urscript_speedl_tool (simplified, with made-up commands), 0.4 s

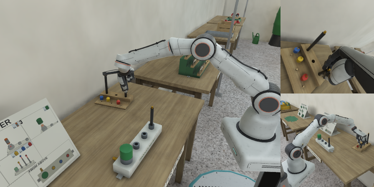R -92 609 1177, 15 98 11, -18 -9 98, 5, tips 21 53 176, 34 78 177, 9 81 177, -14 59 81, -31 59 73. Base. Camera 697, 0 48 88, 100 -1 0

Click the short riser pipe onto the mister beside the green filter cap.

speedl(in_tool([-0.014, -0.092, -0.086, 0.00, 0.00, 0.00]), a=5)
rq_move(255)
set_thumb([0.000, 0.000, 0.000])
set_index([0.000, 0.000, 0.000])
set_middle([0.000, 0.000, 0.000])
set_ring([0.000, 0.004, 0.001])
set_little([0.000, 0.000, 0.000])
set_base([0.000, 0.000, 0.000])
